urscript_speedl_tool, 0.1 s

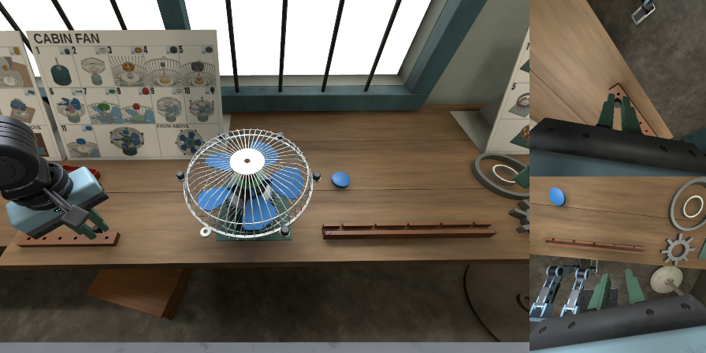R 386 266 211, 0 100 0, 94 0 33, 27. L -321 418 201, 0 100 0, -73 0 -68, 13. Base. Head 0 52. Camera 1262, 0 79 62, 100 0 0

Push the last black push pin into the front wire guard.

speedl(in_tool([0.000, 0.000, 0.000, 0.00, 0.00, 0.00]), a=5) # right
rq_move(194) # right
speedl(in_tool([0.123, -0.103, -0.146, 0.02, -0.01, 0.91]), a=5) # left
rq_move(255) # left
set_base([0.000, 0.000, 0.00])
set_head([0.00, 0.00])
